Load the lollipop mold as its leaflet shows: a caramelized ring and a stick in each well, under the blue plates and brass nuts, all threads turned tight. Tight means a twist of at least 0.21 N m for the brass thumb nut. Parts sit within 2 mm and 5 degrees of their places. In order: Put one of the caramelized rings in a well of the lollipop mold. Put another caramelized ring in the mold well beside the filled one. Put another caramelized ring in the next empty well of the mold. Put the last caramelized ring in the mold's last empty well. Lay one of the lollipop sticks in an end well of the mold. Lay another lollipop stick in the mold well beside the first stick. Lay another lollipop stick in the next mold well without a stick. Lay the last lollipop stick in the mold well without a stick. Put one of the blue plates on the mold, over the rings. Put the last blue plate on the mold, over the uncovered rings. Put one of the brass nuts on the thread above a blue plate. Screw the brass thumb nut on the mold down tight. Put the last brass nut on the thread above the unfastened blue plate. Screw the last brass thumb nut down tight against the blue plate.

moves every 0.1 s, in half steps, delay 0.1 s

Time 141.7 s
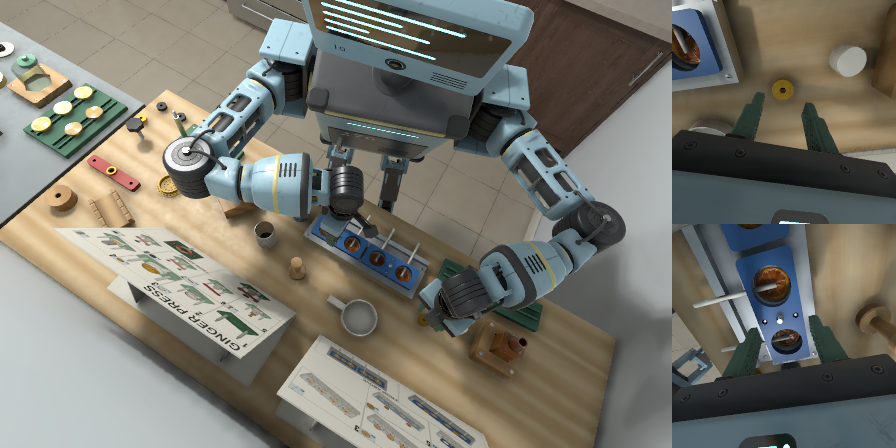C564 R512704347500600500447500415051e437652355 L568708294500600500562500422046e637653328

R394460501
R375478502e400494588 L497500499
R371492502500498500500e408502597
R372498501e417506603
R375500502
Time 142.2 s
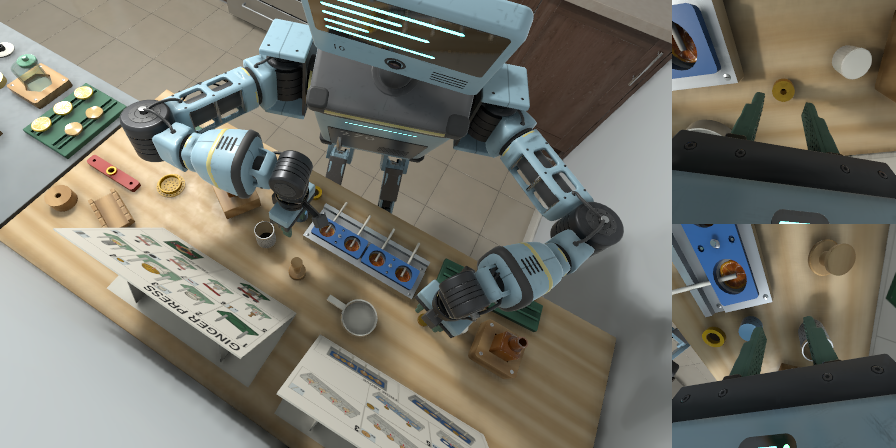C564 R483696347500600500448500415046e415649374 L567710294500600500563500422046e637654328

R387500501
R406502501
R432502501
R457504499501498502500
R478502500
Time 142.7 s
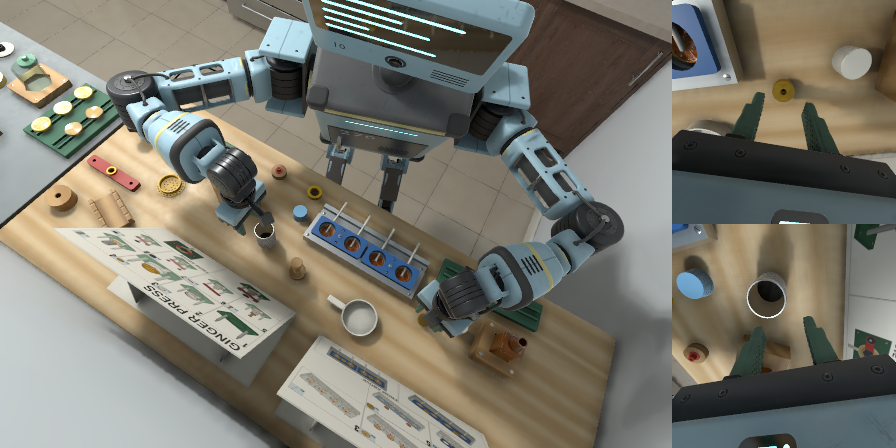C564 R458697347500600500448500415046e401651397 L567710294500600500563500422046e637654328

hold
R500500500
hold
L501502502
L502512503
L503524505
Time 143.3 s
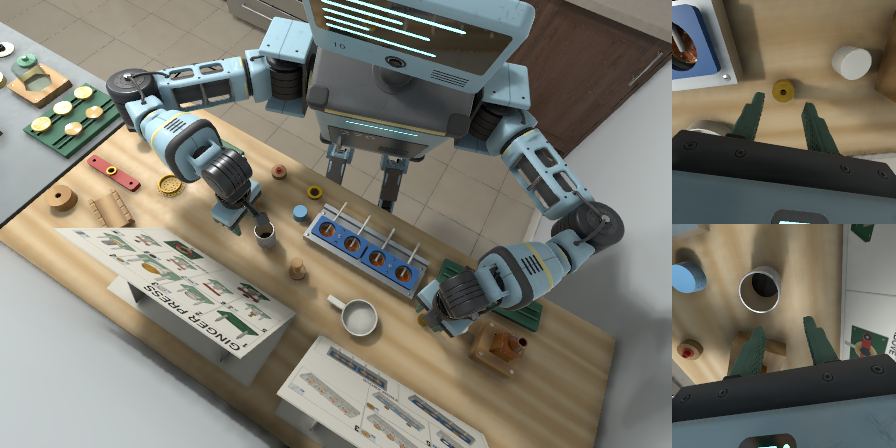C564 R456697347500600500449500414046e401651398 L567710295500600500563500422046e637654328

L503534505
L502538503
L501532502
L501522502
hold
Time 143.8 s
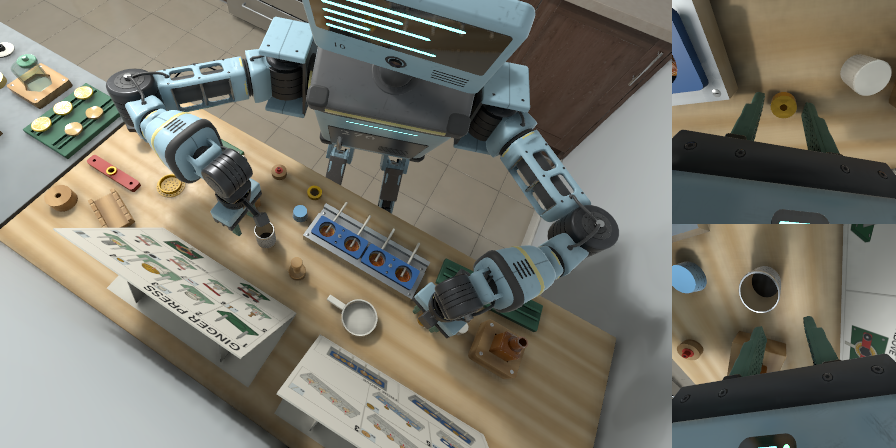C564 R456697347500600500449500414046e401651398 L568718295500600500563500422046e638657329

hold
hold
L498500501500500500460
L500500500500500500460
L500500500500500500460
L500500500500500500469
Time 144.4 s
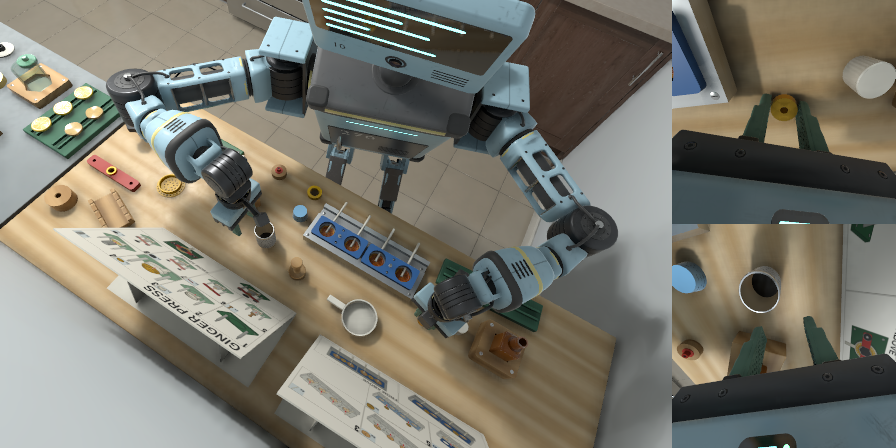C564 R456697347500600500449500414046e401651398 L568719296500600500563500422029e638658329

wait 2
L500492500
L500480500500498500500
L497460502500488500500
L489442509500474500500
L471432528500458500500
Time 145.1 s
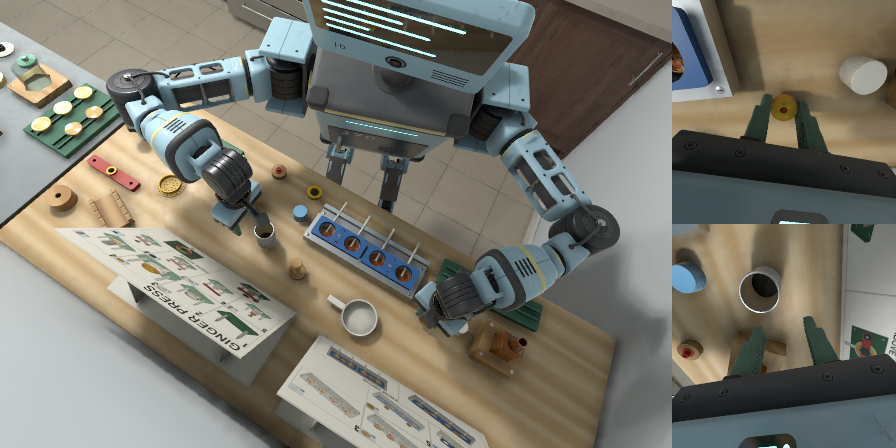C564 R456697347500600500449500414046e401651398 L568715296500600500565500424028e638656329

L447436551500444500500e474464488
L428450570500436500500e456466483
L418468579500434500500e445478481
Re499492503 L414482581500432500500e435484480
L414496584501432502500e424486482
